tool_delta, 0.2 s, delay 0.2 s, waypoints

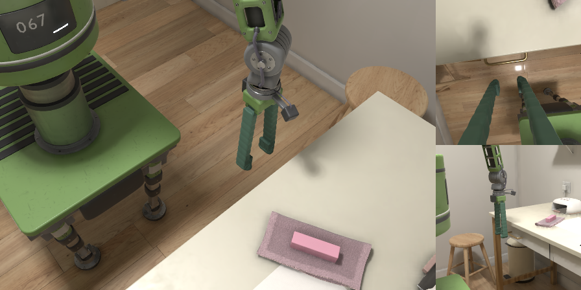R 99 792 595, 1 100 0, -75 1 -66, 54. Camera 856, 1 79 62, 100 -1 0

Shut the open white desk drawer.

R474499455500498500557
